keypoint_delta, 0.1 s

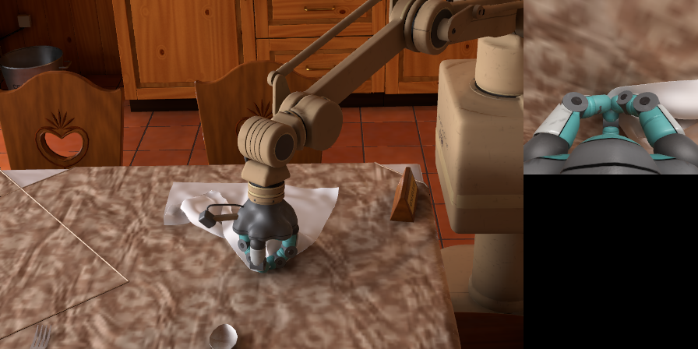R -38 822 1221, -7 99 -11, 25 13 96, 2, tips 0 -11 111, 10 6 110, -10 6 110. Camera 1603, -2 47 88, 100 5 0

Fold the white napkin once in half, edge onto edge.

R499501500502501504500500495t500509494i488493489m513492488
